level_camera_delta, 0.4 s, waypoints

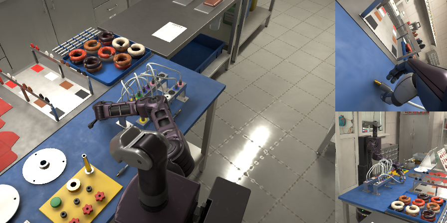R -312 1045 953, 15 94 29, -60 -15 78, 28, tips 13 19 104, 20 60 105, 5 60 106, -8 33 55, -18 33 50. Base. Camera 1077, 0 73 68, 100 0 0

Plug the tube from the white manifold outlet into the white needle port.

R501509503500500500498t500502500i500497500m500497500l501500499 B500500500
